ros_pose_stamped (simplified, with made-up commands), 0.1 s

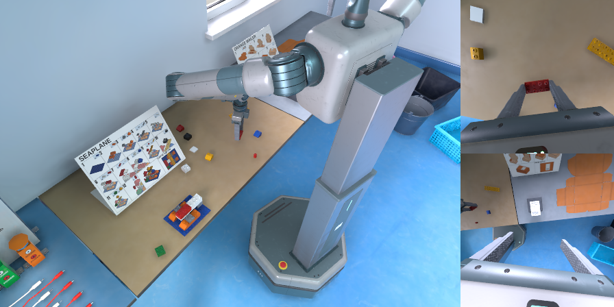R 414 -439 550, 0 0 -100, 0 -100 0, 128. L 434 123 54, 1 0 -100, 62 -79 0, 63. Base. Camera -468 846 1168, 54 -40 -74, -59 -80 0
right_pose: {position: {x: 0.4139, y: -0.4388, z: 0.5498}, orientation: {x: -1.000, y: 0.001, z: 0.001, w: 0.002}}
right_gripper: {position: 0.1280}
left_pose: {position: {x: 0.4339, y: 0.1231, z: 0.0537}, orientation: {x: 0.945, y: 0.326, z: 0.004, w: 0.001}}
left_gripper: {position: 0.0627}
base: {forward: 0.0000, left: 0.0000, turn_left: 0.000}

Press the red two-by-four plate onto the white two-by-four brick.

right_pose: {position: {x: 0.4140, y: -0.4393, z: 0.5495}, orientation: {x: -1.000, y: 0.001, z: 0.000, w: 0.001}}
left_pose: {position: {x: 0.3914, y: 0.2016, z: 0.0661}, orientation: {x: 0.901, y: 0.435, z: 0.004, w: 0.000}}
left_gripper: {position: 0.0527}
base: {forward: 0.0000, left: -0.0002, turn_left: 0.000}
